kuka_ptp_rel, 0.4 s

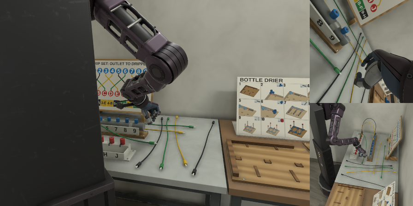R joints -48 28 13 116 -15 -68 61, 147 -435 101, -29 -25 -93, 64 -77 0, 11, tips 15 23 91, 14 56 92, 5 36 62, -8 34 56, -18 33 50. Torso joints 871. Base. Camera -543 -3 420, 81 -52 -27, -54 -84 -1

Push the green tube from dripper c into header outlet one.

PTP_REL {A1 5.25, A2 -1.85, A3 -4.29, A4 -11.38, A5 -4.70, A6 6.45, A7 3.54}
